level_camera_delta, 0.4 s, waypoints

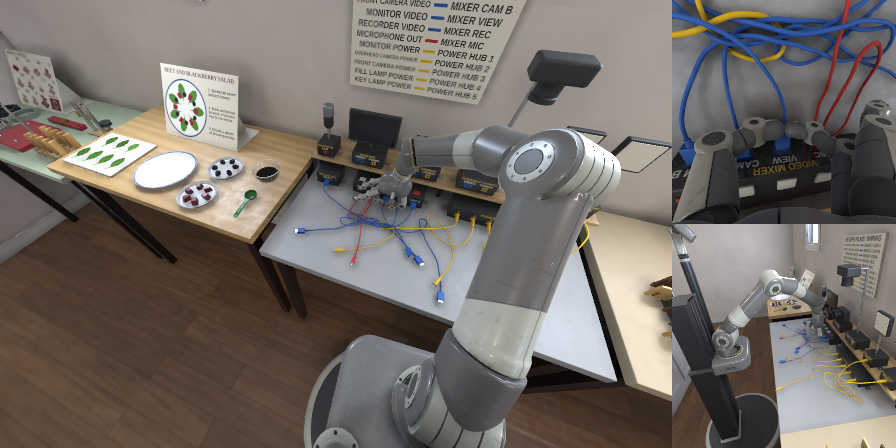R 190 682 639, -15 97 17, -92 -20 35, 0, tips 0 -11 158, 30 111 168, 0 10 160, -30 109 169. Base. Head 16 52. Camera 701, 0 79 62, 100 0 0

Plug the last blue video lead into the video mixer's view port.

R500500498501498500501t500513492i500504497m500479487r500498501 B500500500 E500500
